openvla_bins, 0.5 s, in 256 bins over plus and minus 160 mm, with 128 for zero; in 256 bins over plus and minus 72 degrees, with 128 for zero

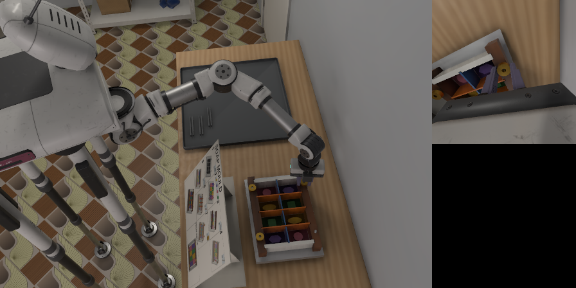R 318 137 1404, 8 58 81, 99 3 -12, 26. Base. Camera 1336, -7 -56 -82

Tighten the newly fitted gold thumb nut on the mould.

128 128 128 136 188 214 38 128 128 128
